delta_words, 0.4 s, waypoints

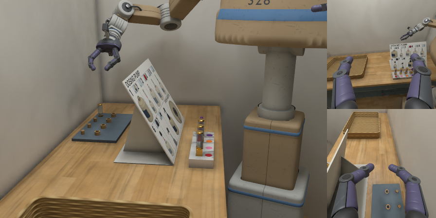R -221 221 1175, -17 54 -83, -98 1 20, 32, tips 0 -25 146, 0 24 147. L 367 25 813, -97 15 17, 18 3 98, 126, tips 0 75 146, 0 -74 147. Base. Camera 1354, 0 30 95, 100 1 0

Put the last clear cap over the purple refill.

R left 60 down 101 away 94 tipaway 3 cw 18 tipright 1 close 1t500500500i500501500 L right 0 B500500500
